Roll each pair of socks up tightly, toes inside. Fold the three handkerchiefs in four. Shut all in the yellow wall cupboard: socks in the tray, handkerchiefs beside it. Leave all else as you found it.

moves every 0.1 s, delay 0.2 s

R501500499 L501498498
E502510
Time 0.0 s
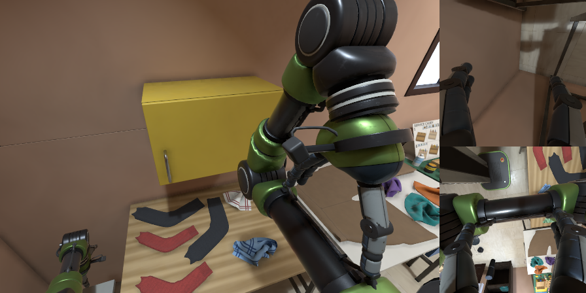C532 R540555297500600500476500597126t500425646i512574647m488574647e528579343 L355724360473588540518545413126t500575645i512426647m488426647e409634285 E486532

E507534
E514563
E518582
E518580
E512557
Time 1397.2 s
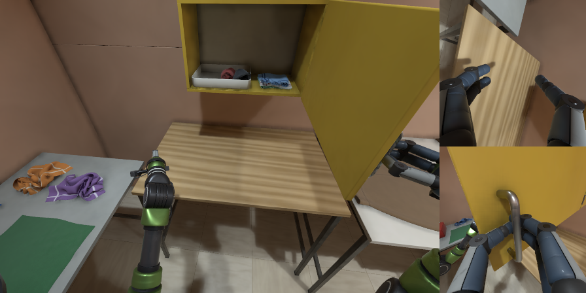C539 R579561323428500570570500572000t500500642i512502645m488502645e604639274 L435639388468562572492423563076t500547646i512455647m488455647e447662263 E507539

R484500500500498500500m500484491
R483500500500498500500
R482499501500497500500
R481499501500497500500
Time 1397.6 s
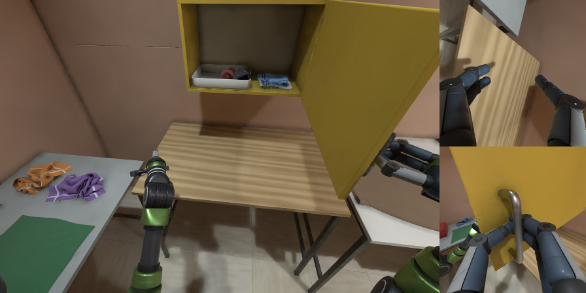C539 R575561323427500568568500573000t500500642i512502645m488502645e602640275 L435638389468562572492423563076t500547646i512455647m488455647e447662263 E507539

R481499502500497500500
R480499502500497500500t500515491i500486493m500486492
R479499502t500509495i500492496m500491496
R478499503501497500500t500503498i500497498m500496498
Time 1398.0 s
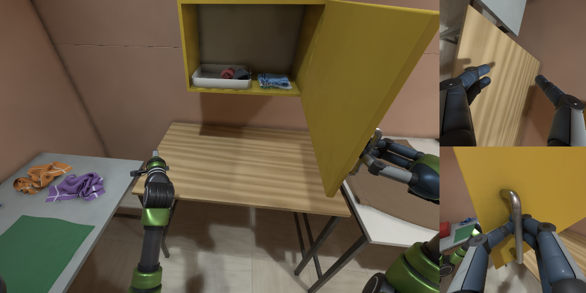C539 R569561324425500566566500575000t500500642i512502645m488502645e599641277 L435638389468562572492423563076t500547646i512455647m488455647e447662263 E507539

R478500503t500497501i500502501m500501501
R477500504500497500500t500496501i500503501m500502501
R477500504t500501499i500499500m500499499
R476499505500498500500t500512494i500491496m500490495
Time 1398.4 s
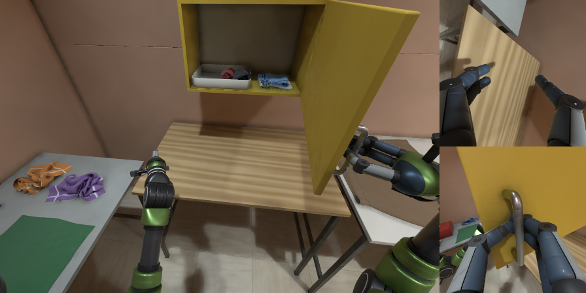C539 R562561325423500564564500577000t500497643i512504645m488503646e596641279 L435638389468562572492423563076t500547646i512455647m488455647e447662263 E507539

R476499505500498500500t500520488i500484491m500484490
R475499506500497500500t500519488i500484491m500484491
R475499506m500484491
R474499507500498500500t500516490i500485492
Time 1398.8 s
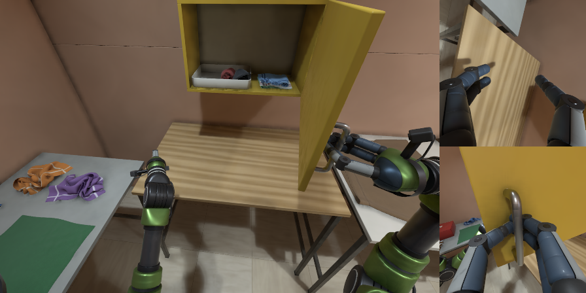C539 R554561327421500562562500579000t500500641i512502644m488502645e592642282 L435638389468562572492423563076t500547646i512455647m488455647e447662263 E507539

R474499507t500513492i500487494m500487493
R474499508501499500500t500508495i500492496m500492496
R474499509t500502499i500497499m500497499
R474499510t500496502i500502501m500502501
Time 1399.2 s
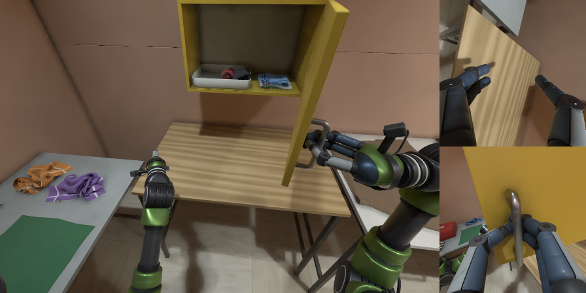C539 R546561330420500560560500580000t500500641i512502644m488501644e587642285 L435638389468562572492423563076t500547646i512455647m488455647e448662263 E507539

R473500510t500495502i500504501m500503501
R473500511i500503501
R473500511m500502501
R473499512500501500500
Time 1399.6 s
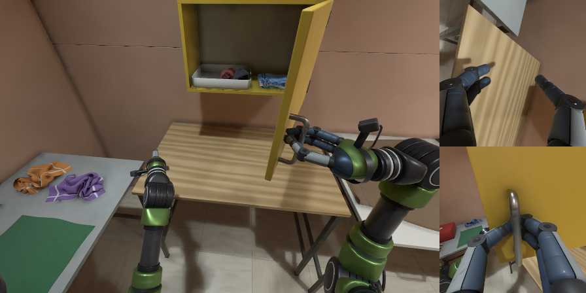C539 R537561334420500560560500580000t500497642i512505645m488504645e581642287 L435638389468562572492423563076t500547646i512455647m488455647e448662263 E507539

R473499513
R473499514
R474499515500501500500
R474499515500502500500t500503499i500496499m500497499
